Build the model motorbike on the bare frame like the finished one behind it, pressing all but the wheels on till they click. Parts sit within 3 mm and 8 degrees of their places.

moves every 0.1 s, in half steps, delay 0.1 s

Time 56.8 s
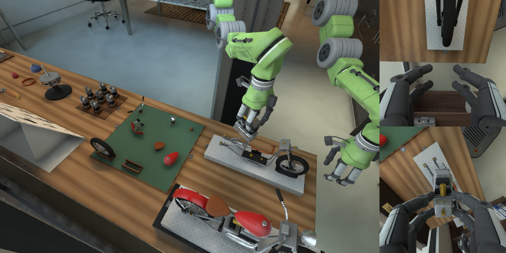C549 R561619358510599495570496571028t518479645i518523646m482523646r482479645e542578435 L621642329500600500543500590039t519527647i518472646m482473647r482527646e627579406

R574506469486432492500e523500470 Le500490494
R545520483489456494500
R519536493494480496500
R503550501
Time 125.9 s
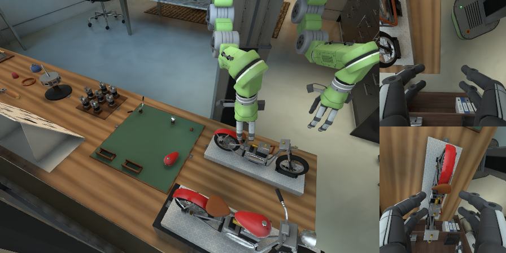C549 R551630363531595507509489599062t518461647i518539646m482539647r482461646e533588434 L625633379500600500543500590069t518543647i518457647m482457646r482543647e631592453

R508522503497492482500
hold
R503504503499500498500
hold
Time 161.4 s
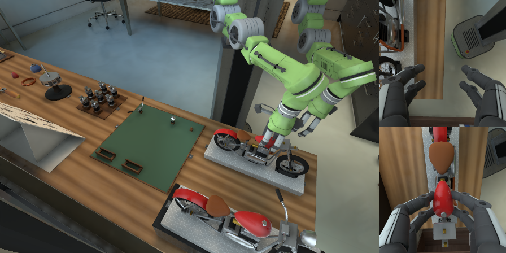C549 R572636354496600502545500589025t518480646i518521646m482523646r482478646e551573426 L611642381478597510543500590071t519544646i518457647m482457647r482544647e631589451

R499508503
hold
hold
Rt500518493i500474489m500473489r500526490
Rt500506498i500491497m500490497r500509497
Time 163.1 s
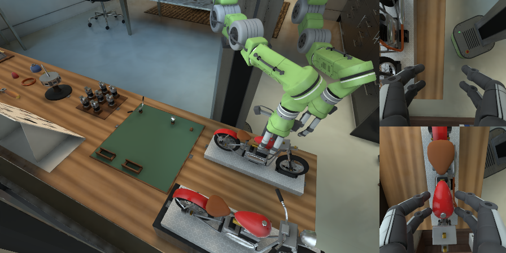C549 R572636354496600502545500589045t519469646i518531646m482531646r482469646e551573427 L611642381478597510543500590071t519544646i518457647m482457647r482544647e631589451

R499462503
R497468503503500503500e503492492
R490474508507500512500e509490486
R483482511511498522500e516482481
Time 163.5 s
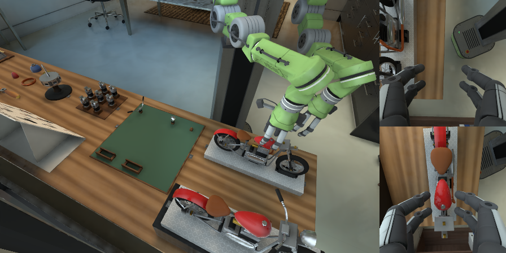C549 R571629354492600504545500590045t519469646i518531646m482531646r482469646e552571425 L611642381478597510543500590071t519544646i518457647m482457647r482544647e631590451

R481486512512496525500e517480478
R483492511511498523500e518484480
R490494508e510492487
R496496506501500504500
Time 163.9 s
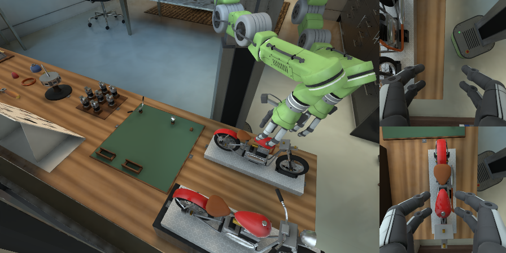C549 R567627356477597511543500590045t519469646i518531646m482531646r482469646e555567422 L611642381478597510543500590071t519544646i518457647m482457647r482544647e631590451

hold
hold
hold
hold
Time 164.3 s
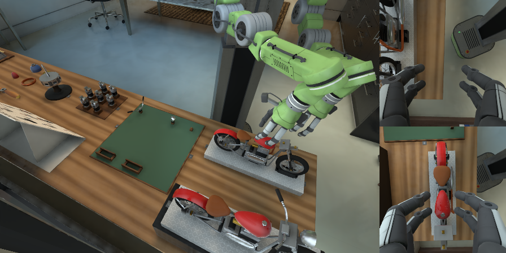C549 R567627356477597511543500590045t519469646i518531646m482531646r482469646e555567423 L611642381478597510543500590071t519544646i518457647m482457647r482544647e631590451

Rt500504500i500496500m500496500r500505500
hold
Rt500504500i500496500m500496500
Rt500504500i500496500m500496500r500505500
Rt500504500i500496500m500496500r500505500
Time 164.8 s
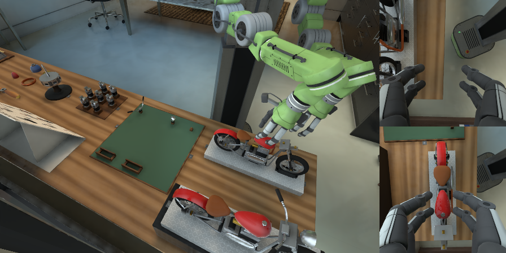C549 R567627356477597511543500590036t519474646i518527646m482527646r482475646e555567422 L611642381478597510543500590071t519544646i518457647m482457647r482544647e631590451

Rt500504500i500496500m500496500
Rt500504500i500496500m500496500r500505500
Rt500504500i500496500m500496500r500504500
Rt500504500i500496500m500496500r500504500
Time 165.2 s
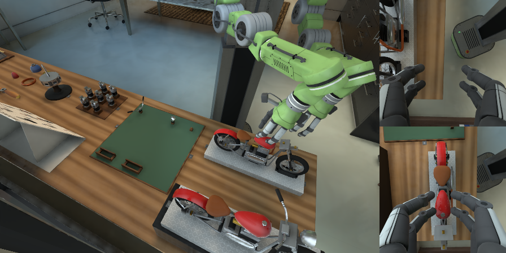C549 R567627356477597511543500590026t519479646i518522646m482522646r482480646e555567422 L611642381478597510543500590071t519544646i518457647m482457647r482544647e631590451

Rt500504500i500496500m500496500r500505500
Rt500504500i500496500m500496500
Rt500504500i500496500m500496500r500505500
Rt500504500i500496500m500496500r500505500
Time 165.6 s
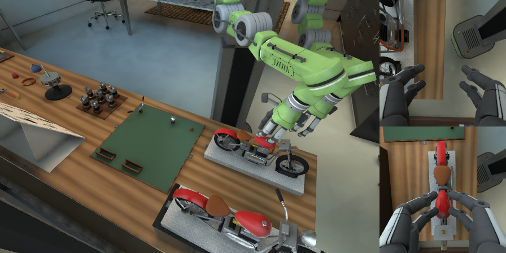C549 R567627356477597511543500590017t519484646i518518646m482518646r482485646e555567422 L611642381478597510543500590071t519544646i518457647m482457647r482544647e631590451

Rt500504500i500496500m500496500r500505500
Rt500504500i500496500m500496500r500505500
Rt500504500i500496500m500496500r500505500
Rt500504500i500496500m500496500r500505500
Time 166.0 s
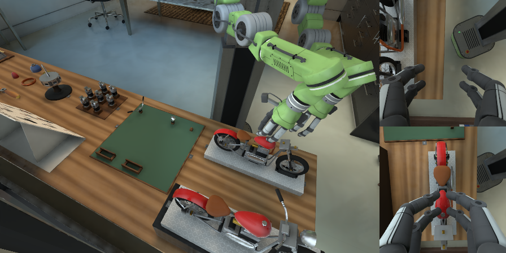C549 R567627356477597511543500590008t519489646i518513646m482513646r482491647e555567422 L611642381478597510543500590071t519544646i518457647m482457647r482544647e631590451

Rt500504500i500496500m500496500r500505500
Rt500504500i500496500m500496500r500504500
Rt500504500i500496500m500496500
R499502503i500496500m500496500
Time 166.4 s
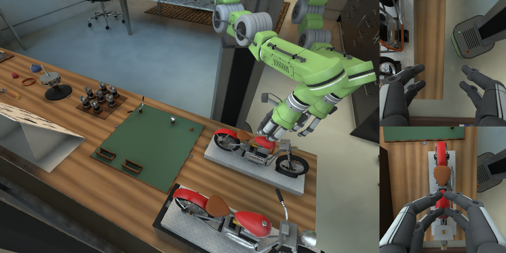C549 R567627356477597511543500590000t519494646i518509646m482510646r482495647e555567422 L611642381478597510543500590071t519544646i518457647m482457647r482544647e631590451

R498508501501498502500i500496500m500495500
R496512501t499500500i500498500m500497500
R495514504t500512494i500483491m500483491r500518490
R495520508t500507497i500490495m500490495r500510496
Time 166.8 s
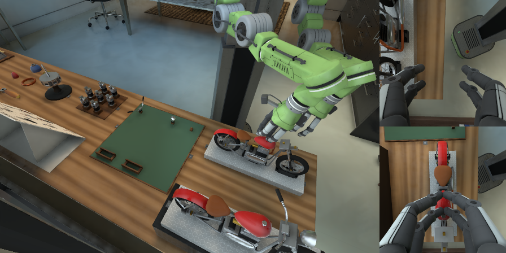C549 R567628356476597510543501591000t518495646i518507647m482508647r482496646e555568422 L611642381478597510543500590071t519544646i518457647m482457647r482544647e631590451

R495524510502500499500t500512494i500483491m500482491r500517492
R493528509t500505498i500494497m500493497r500507498
R492534512t500502498i500497498m500496498r500504499
R492536512r500503499
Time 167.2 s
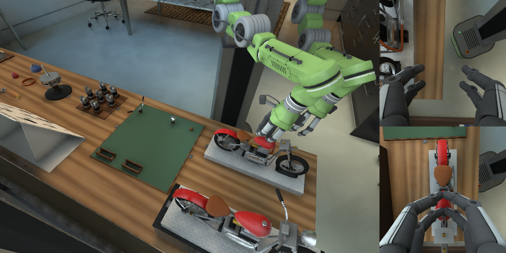C549 R566629356478597509543501590000t518495646i518507646m482508646r482497645e554570423 L611641381478597510543501590071t519544646i518457647m482457647r482544647e631590451

R491542514t500502499m500496499
R491544514
Rm500496500r500503501
Rr500503501
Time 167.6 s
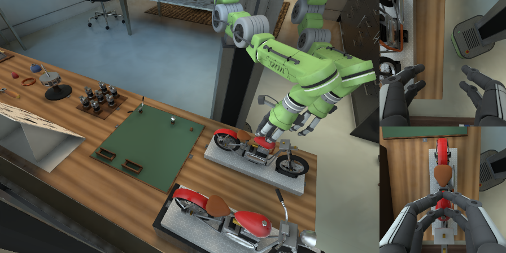C549 R566629356479597508543502590000t518495646i518507646m482508644r482496643e554571423 L611641382478597510543501590071t519544646i518457647m482457647r482544647e631590451

Rm500497500
hold
hold
R497520508t500499499i500500499m500500501r500499502
R500498504t500487501i500512501m500512503r500485504
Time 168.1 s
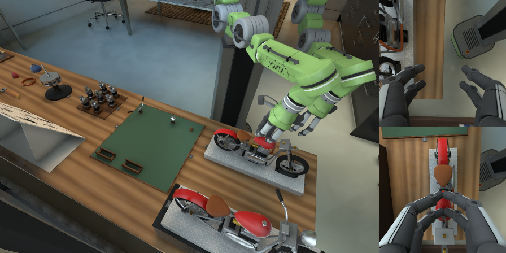C549 R566629356479597509543501590000t518494646i518508646m482509644r482496643e554570423 L611642381478597510543501590071t519544646i518457647m482457647r482544647e631590451

R488484509504502505500t500473501i500525501m500525503r500470504
R469476519501508502500t500471500i500528501m500527501r500466503
R437486537496518500500t500481499i500520500m500519500
R409504553492530501500r500489499
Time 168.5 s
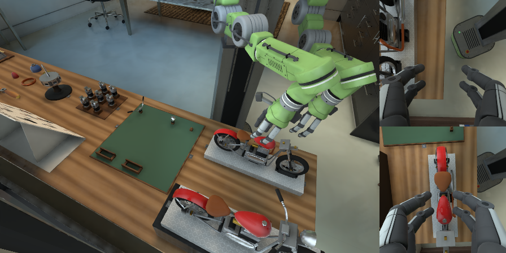C549 R559627360479597511549501587052t518465646i518533647m482534647r482466647e550570428 L611642380477597510543500590071t519544646i518457647m482457647r482544647e631590451

R395516560491536499500t500498500i500503500m500503500r500497500
R392520559493536498500
R391524557493536498500
R393524557493538498500m500499500
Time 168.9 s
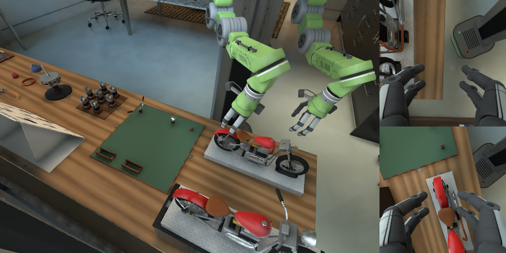C549 R536631372483598509570506571057t518463646i518536647m482537647r482463647e538578443 L611641381478597510543500590071t519544646i518457647m482457647r482544647e631590451

R392522559493538498500t500501500i500499500r500501500
R394520563493536498500
R394522565493536498500
R396524564493536498500
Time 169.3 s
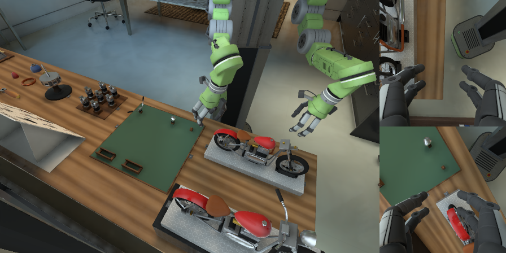C549 R513635385488599507587507548056t518464646i518536647m482536647r482464647e531585456 L611642381478597510543500590071t519544646i518457647m482457647r482544647e631590451

R396524564494536500500
R396524564495538498500
R396522564495538498500
R399522565495536498500
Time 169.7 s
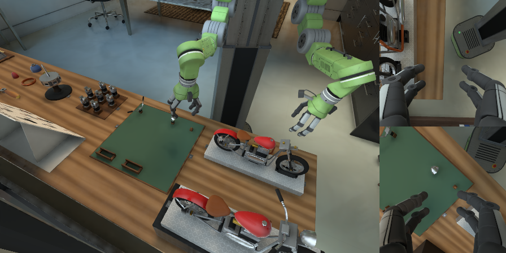C549 R491640398492600505597507522055t518464646i518536647m482536647r482464647e527590465 L611642381478597510543500590071t519544646i518457647m482457647r482544647e631590451

R400524569495538498500
R401526571495538498500
R401524571495538498500
R401524571495540498500
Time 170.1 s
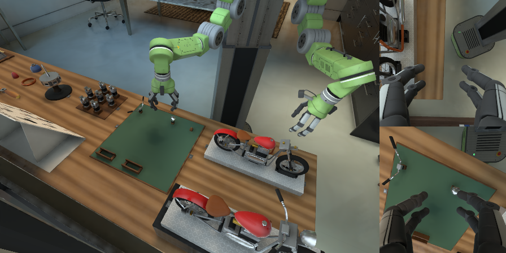C549 R469646413496600502600504493055t518464646i518536647m482536647r482464647e523593468 L611642381478597510543500590071t519544646i518457647m482457647r482544647e631590451

R403524570497540497500
R405524569497540497500
R414522566497536499500
R427522556497530499500
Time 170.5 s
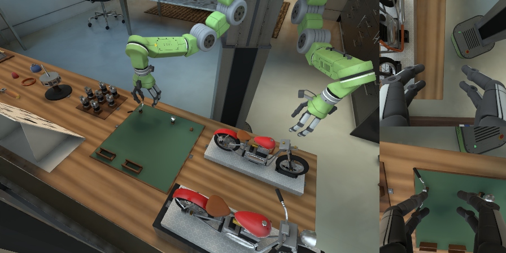C549 R449651428500600500593500464055t518464646i518536647m482536647r482464647e514595468 L611642381478597510543500590071t519544646i518457647m482457647r482544647e631590451

R453524538498518501500
R478524519e487502501
R494516507
hold
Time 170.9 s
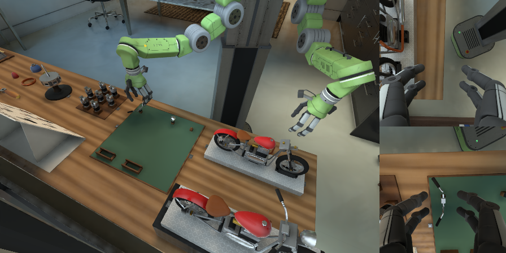C549 R441656433500600499590499457055t518464646i518536647m482536647r482464647e511595468 L611641381478597510543500590071t519544646i518457647m482457647r482544647e631589451

hold
hold
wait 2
R503498501
R505498502
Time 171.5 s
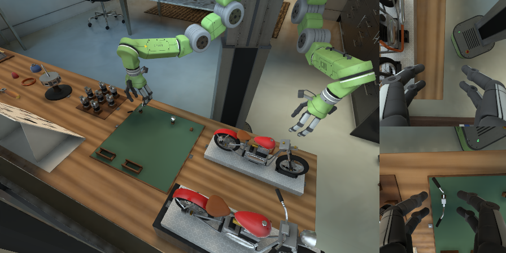C549 R442656433500600499590500457055t518464646i518536647m482536647r482464647e511595468 L611642381478597510543500590071t519544646i518457647m482457647r482544647e631589451

hold
hold
hold
R503512501t500505500i500495500m500495500r500505500
R503524501501500497500
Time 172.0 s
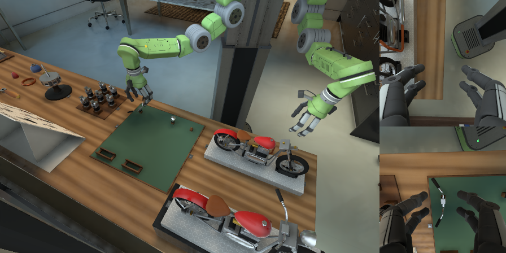C549 R442657433500600499590500457055t518464646i518536647m482536647r482464647e511596468 L611642381478597510543500590071t519544646i518457647m482457647r482544647e631589451

R503528501t500505500i500495500m500495500r500505500
R502528499t500505500i500494500m500495500r500505500
R503528501t500505500i500494500m500495500r500506500
R503522501t500505500i500494500m500495500r500506500
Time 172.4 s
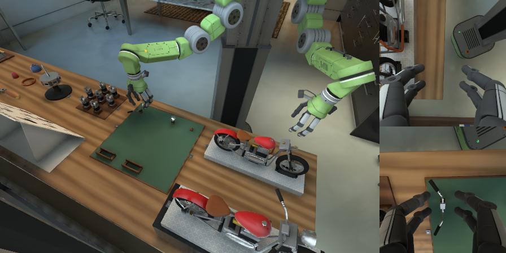C549 R442663433501600500590499457042t518471646i518529647m482530647r482470647e510598467 L611642381478597510543500590071t519544646i518457647m482457647r482544647e631589451

R501514502t500505500i500494500m500494500r500506500
R501510502t500505500i500494500m500494500r500506500
Rt500505500i500494500m500494500r500506500
Rt500505500i500494500m500494500r500506500
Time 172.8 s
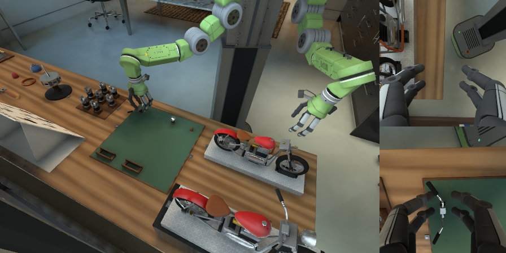C549 R442667433501600500590499457029t518477646i518522647m482524647r482477647e510599467 L611642381478597510543500590071t519544646i518457647m482457647r482544647e631589451

Rt500505500i500494500m500494500r500506500
Rt500505500i500494500m500494500r500506500
Rt500505500i500494500m500494500r500506500
Rt500505500i500494500m500494500r500506500
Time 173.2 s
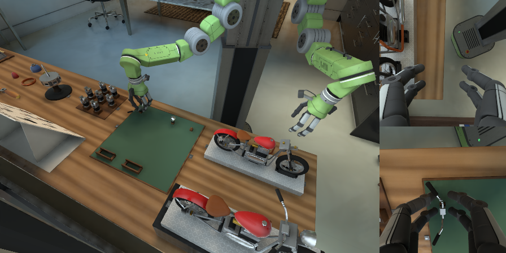C549 R442667433501600500590499457016t518483646i518515647m482517647r482484647e510599467 L611642381478597510543500590071t519544646i518457647m482457647r482544647e631589451

Rt500505501i500494500m500494500r500506500
Rt500505500i500494499m500494499r500506499
Rt500505500i500494499m500499499r500501499
Rt500506500i500495500
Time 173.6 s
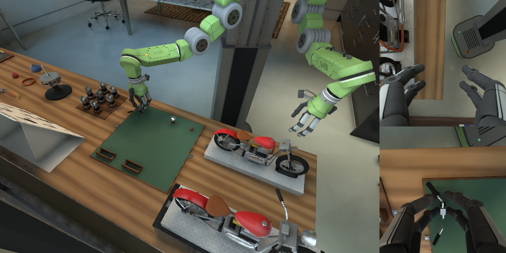C549 R442667433501600500590499457003t518490647i518509647m482513647r482488648e510599467 L611642381478597510543500590071t519544646i518457647m482457647r482544647e631589451

Rt500505500i500496500
Rt500503498i500495497m500492497r500508497
Rt500519488i500472482m500469484r500531483
Rt500533474i500455459m500452462r500549461
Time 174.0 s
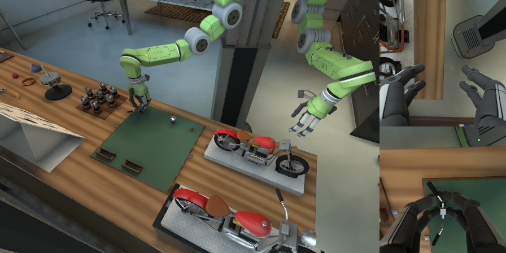C549 R442667433501600500590499457000t518493647i518505646m482512646r482488647e510599467 L611642381478597510543500590071t519544646i518457647m482457647r482544647e631589451

Rt500540465i500450445m500446446r500555445
R503496501t500538466r500554446
R506480500499500498500t500537467i500451447
R513464495499500496500t500537468m500447447r500553447
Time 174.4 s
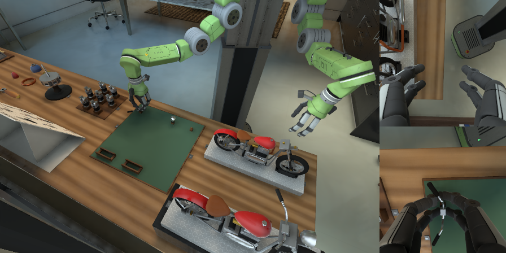C549 R442666433501600500590499457000t518496644i518504645m482510645r482490646e510598467 L611642381478597510543500590071t519544646i518457647m482457647r482544647e631589451

R541460478495500493500
R568464459495498491500r500553448
R585468448496498489500
R593466442496500489500
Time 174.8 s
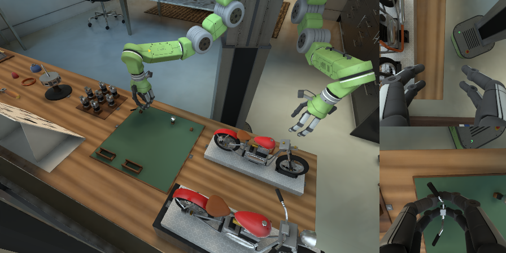C549 R453659426506600497590493458000t518496644i518504645m482511645r482490645e516597468 L611642381478597510543500590071t519544646i518457647m482457647r482544647e631589451

R597466441494500490500
R599468440494500490500
R600468442496500489500
R600468442496500489500
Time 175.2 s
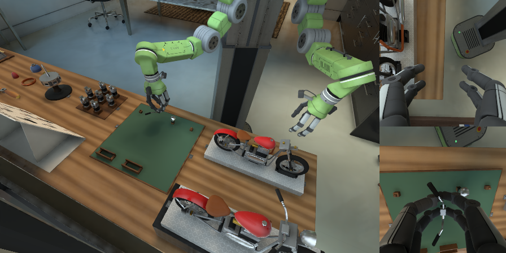C549 R474652413513599494590486458000t518496644i518504645m482511645r482490645e523596469 L611642381478597510543500590071t519544646i518457647m482457647r482544647e631589451

R600468442494500490500
R602466443494500490500
R600466444496500491500
R600468444496498491500
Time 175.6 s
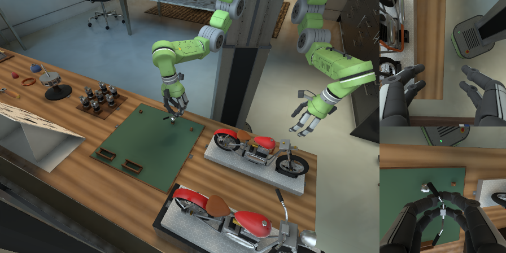C549 R496645400519598491589479459000t518496644i518504645m482511645r482490645e527596468 L611642381478597510543500590071t519544646i518457647m482457647r482544647e631589451

R600468444495498491500
R603468445495500491500
R603468445495500491500
R601468446495500491500
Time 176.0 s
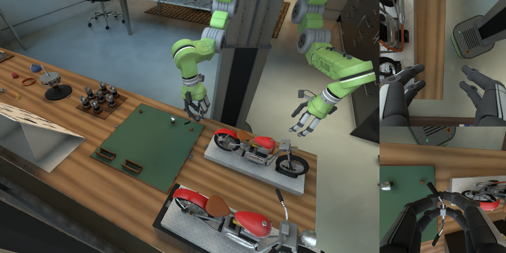C549 R518638388524596489588473460000t518496644i518504645m482511645r482490645e529597464 L611642381478597510543500590071t519544646i518457647m482457647r482544647e631589451

R601466446496500489500
R602468447496500489500
R604468447495500491500
R604468447495500491500
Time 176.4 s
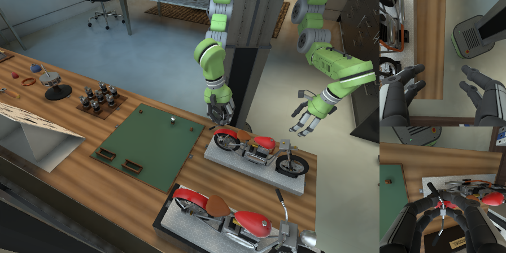C549 R540631376530594486586467461000t518496644i518504645m482511645r482490645e532597456 L611642381478597510543500590071t519544646i518457647m482457647r482544647e631589451

R604468447495500491500
R604466447495500491500
R602466447495500491500
R597470451494500490500
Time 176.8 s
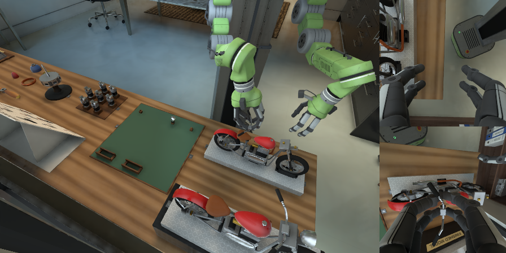C549 R563625364535592484584461462000t518496644i518504645m482511645r482490645e537595444 L611642381478597510543500590071t519544646i518457647m482457647r482544647e631589451

R581478460494500490500
R565488468494500490500
R543508479
R523524489
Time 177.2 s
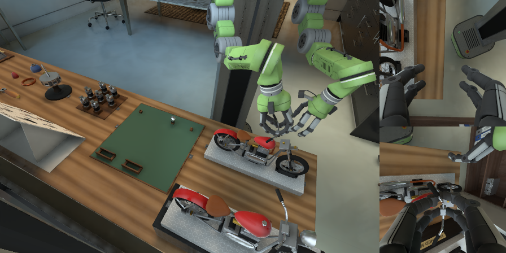C549 R579621356541589481582455464000t518496644i518504645m482511645r482490645e541594438 L611642381478597510543500590071t519544646i518457647m482457647r482544647e631589451

R511520496
hold
Re498486507
Re498486507
